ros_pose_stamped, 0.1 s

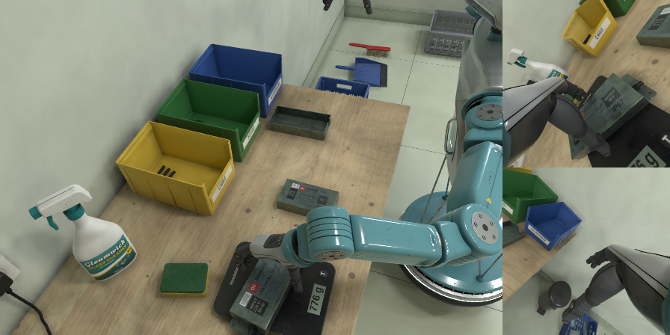R 521 -44 1121, 0 0 -100, 100 0 0, 96, tips 15 -12 123, 21 106 124, 4 106 125. L 475 696 966, 2 18 -98, -100 10 0, 96, tips 15 12 123, 21 -104 125, 5 -104 126. Camera 303 1004 1697, 33 -57 -76, -92 -39 -10
right_pose: {position: {x: 0.5210, y: -0.0441, z: 1.1206}, orientation: {x: 0.707, y: 0.707, z: 0.001, w: 0.001}}
right_gripper: {position: 0.0960}
right_thumb: {thumb_x: 0.0150, thumb_y: -0.0120, thumb_z: 0.1231}
right_index: {index_x: 0.0212, index_y: 0.1056, index_z: 0.1243}
right_middle: {middle_x: 0.0040, middle_y: 0.1063, middle_z: 0.1253}
left_pose: {position: {x: 0.4747, y: 0.6961, z: 0.9661}, orientation: {x: -0.669, y: 0.738, z: 0.060, w: 0.067}}
left_gripper: {position: 0.0960}
left_thumb: {thumb_x: 0.0149, thumb_y: 0.0123, thumb_z: 0.1230}
left_index: {index_x: 0.0213, index_y: -0.1035, index_z: 0.1250}
left_middle: {middle_x: 0.0045, middle_y: -0.1044, middle_z: 0.1259}

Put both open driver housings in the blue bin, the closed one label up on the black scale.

right_pose: {position: {x: 0.5211, y: -0.0443, z: 1.1204}, orientation: {x: 0.707, y: 0.707, z: 0.001, w: 0.001}}
left_pose: {position: {x: 0.4737, y: 0.6876, z: 1.0109}, orientation: {x: -0.669, y: 0.738, z: 0.060, w: 0.067}}
left_thumb: {thumb_x: 0.0151, thumb_y: 0.0135, thumb_z: 0.1227}
left_index: {index_x: 0.0208, index_y: -0.1061, index_z: 0.1246}
left_middle: {middle_x: 0.0045, middle_y: -0.1053, middle_z: 0.1257}
